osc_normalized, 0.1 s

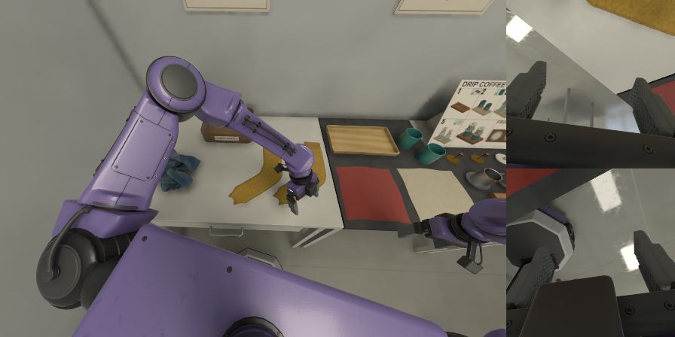R 358 -452 911, 0 0 -100, 0 -100 0, 94. L 382 -94 894, -19 -35 -92, 83 -56 5, 94. Base. Head 17 58. Camera 116 20 1474, 51 15 -85, 29 -96 0

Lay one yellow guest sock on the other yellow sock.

[0.000, 0.000, 0.000, 0.000, 0.000, 0.000, -1.00, 0.058, 0.084, -0.004, 0.096, -0.067, -0.055, -1.00, 0.000, 0.000, 0.000, 0.000, 0.000]
